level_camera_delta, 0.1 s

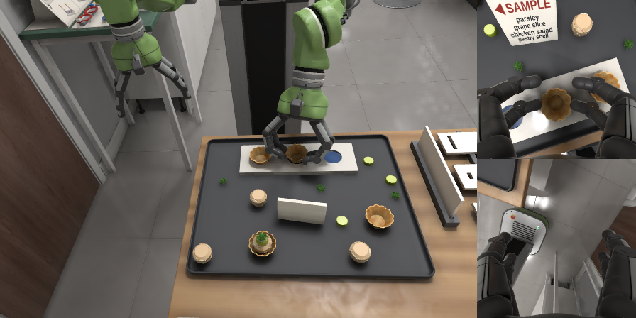R -234 427 593, 0 100 0, -95 0 -31, 126, tips 18 -74 147, 18 74 147, -18 74 147, -18 -74 147. L 66 504 451, -18 88 -44, -93 0 38, 38, tips 18 27 130, 18 -27 131, -18 -28 131, -18 28 130. Base. Camera 1413, -7 73 67, 100 10 0

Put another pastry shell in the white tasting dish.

R500500500 L500501500500500500501t500500500i500500500m500508498r500492498 B500500500
